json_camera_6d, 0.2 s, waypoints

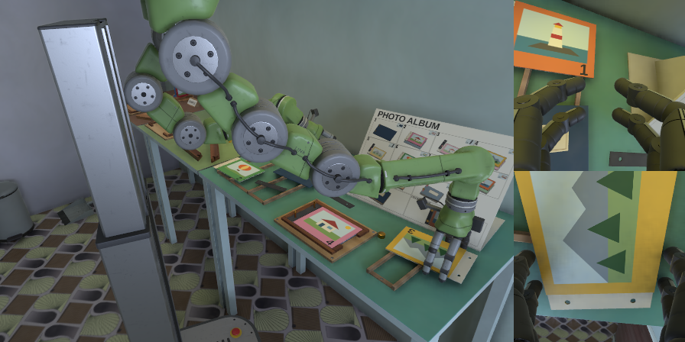R 467 212 834, 5 89 46, 71 -35 61, 126, tips 18 -74 147, 18 74 146, -18 74 147, -18 -74 146. L 255 -73 1214, 69 52 51, 59 1 -81, 29, tips 18 23 146, 18 -22 146, -18 -23 146, -18 23 146. Base. Camera 611, -5 -89 -46
{"right": {"position": [0.467, 0.212, 0.834], "rotation": [-0.706, -0.291, 0.646, 0.707, -0.355, 0.612], "gripper": 0.126, "thumb": [0.018, -0.074, 0.147], "index": [0.018, 0.074, 0.146], "middle": [-0.018, 0.074, 0.147], "ring": [-0.018, -0.074, 0.146]}, "left": {"position": [0.255, -0.073, 1.214], "rotation": [0.423, -0.854, 0.303, 0.590, 0.005, -0.807], "gripper": 0.029, "thumb": [0.018, 0.023, 0.146], "index": [0.018, -0.022, 0.146], "middle": [-0.018, -0.023, 0.146], "ring": [-0.018, 0.023, 0.146]}, "base": [0.000, 0.000, 0.000]}

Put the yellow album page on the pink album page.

{"right": {"position": [0.467, 0.212, 0.835], "rotation": [-0.706, -0.291, 0.646, 0.706, -0.356, 0.612], "gripper": 0.126, "thumb": [0.018, -0.071, 0.147], "index": [0.018, 0.071, 0.147], "middle": [-0.018, 0.072, 0.147], "ring": [-0.018, -0.071, 0.147]}, "left": {"position": [0.255, -0.073, 1.214], "rotation": [0.423, -0.854, 0.303, 0.590, 0.006, -0.807], "gripper": 0.029, "thumb": [0.018, 0.023, 0.146], "index": [0.018, -0.023, 0.147], "middle": [-0.018, -0.023, 0.146], "ring": [-0.018, 0.023, 0.146]}, "base": [0.000, 0.000, 0.000]}
